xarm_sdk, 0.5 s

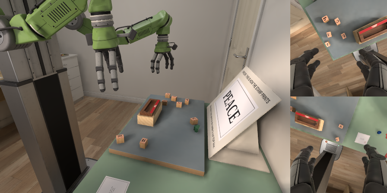R 368 -120 1064, 5 10 -99, 34 -94 -7, 126, tips 18 -74 147, 18 74 147, -18 74 147, -18 -74 147. L 432 336 986, 3 -2 -100, -46 -89 0, 104, tips 18 60 147, 18 -60 147, -18 -60 147, -18 60 147. Base. Camera 620 -554 1212, -29 87 -40, 95 31 -1
right.set_servo_cartesian([368.4, -119.8, 1063.9, -175.7, -4.3, 19.3])
right.set_gripper_position(850)
right.move_thumb(18.4, -73.8, 146.7)
right.move_index(18.4, 73.6, 146.7)
right.move_middle(-18.4, 73.6, 146.7)
right.move_ring(-18.4, -73.6, 146.7)
left.set_servo_cartesian([431.8, 336.2, 986.3, 179.8, -2.3, -27.4])
left.set_gripper_position(701)
left.move_thumb(18.4, 60.2, 146.9)
left.move_index(18.4, -59.8, 146.9)
left.move_middle(-18.4, -59.8, 146.9)
left.move_ring(-18.4, 59.8, 146.9)
base.move(0.0, 0.0, 0.0)

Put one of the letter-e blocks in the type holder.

right.set_servo_cartesian([368.8, -119.3, 1063.8, -175.7, -4.3, 19.3])
left.set_servo_cartesian([471.2, 358.5, 926.1, 180.2, 8.7, -63.5])
left.set_gripper_position(478)
left.move_thumb(18.4, 47.0, 147.0)
left.move_index(18.4, -38.3, 146.9)
left.move_middle(-18.4, -38.3, 146.9)
left.move_ring(-18.4, 38.3, 146.9)
